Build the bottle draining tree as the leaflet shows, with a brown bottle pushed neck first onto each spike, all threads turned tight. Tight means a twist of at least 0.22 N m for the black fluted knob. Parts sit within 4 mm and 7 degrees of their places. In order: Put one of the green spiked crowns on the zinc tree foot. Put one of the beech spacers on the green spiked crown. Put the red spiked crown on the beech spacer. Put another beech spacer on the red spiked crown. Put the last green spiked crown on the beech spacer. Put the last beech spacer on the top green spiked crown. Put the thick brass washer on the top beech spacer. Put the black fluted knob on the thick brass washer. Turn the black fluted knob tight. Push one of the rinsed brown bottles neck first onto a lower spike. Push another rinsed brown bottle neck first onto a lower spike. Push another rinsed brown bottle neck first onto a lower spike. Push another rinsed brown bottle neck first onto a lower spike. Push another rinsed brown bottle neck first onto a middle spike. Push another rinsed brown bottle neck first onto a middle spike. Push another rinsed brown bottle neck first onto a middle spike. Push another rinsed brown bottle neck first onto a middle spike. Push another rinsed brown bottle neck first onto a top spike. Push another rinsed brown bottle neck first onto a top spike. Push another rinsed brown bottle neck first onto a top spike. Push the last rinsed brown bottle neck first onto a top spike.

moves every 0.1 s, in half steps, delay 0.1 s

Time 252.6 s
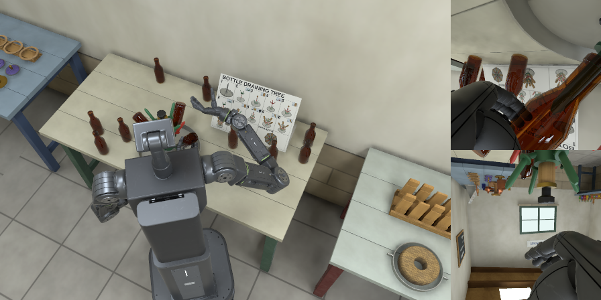C557 R470833535460438567409537480081t512493604i517586605m503586605r490586602l477584588e546875450 L449894515519470594417444499043t513490605i518435605m504434605r490433602l477435592e365894427

hold
hold
hold
R507506496488498507500t500497499i500503499m500504500r500504500l499504498 L499502498t498480497i500509499m500506499r500502500l500501500
R515514493475494516500 L500502496t501500500i500501500m500501500r500501500l501500500
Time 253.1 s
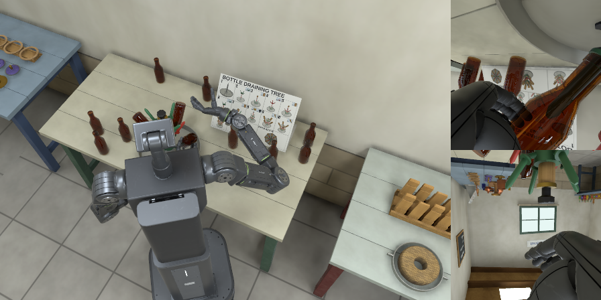C557 R470833535460438567409537480081t512493604i517586605m503586605r490586602l477584588e546875450 L448895516519470594417444499043t513490605i518435605m504434605r490433602l477435592e365894426

R526522489454490529500i500503499 Lt500501500i500499500m500499500r500499500l500499500
R533530484439488538500 L499502494t500501500i500498500m500498500r500498500l500498500
R539536483427486546500 Lt499501500i500498500m500497500r500497500l500497500
R542542483423486551500 L497504492t499502500i500497500m500497500r500497500l500496500
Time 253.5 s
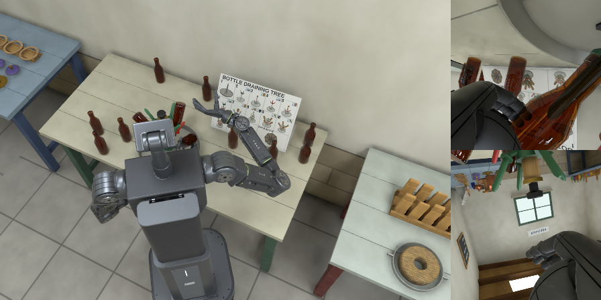C557 R473836533464448578407519470081t512490603i517589604m503589605r490590602l476588586e548874445 L448895515519470594417444499047t514493605i518433605m503433605r490432602l478434592e365894426

R542546483421486554500 L496508482t500506500i500492500m500492500r500492500l500491500
R540548482422486556500 L491514463t500509500i500485500m500488500r500487500l500488498
R540548482423486558500 L484518441t500513500i500486500m500484500r500483500l499486496
R543548482424488559500 L479520426500500496500t500513498i500488499m500485500r500488500l499488494
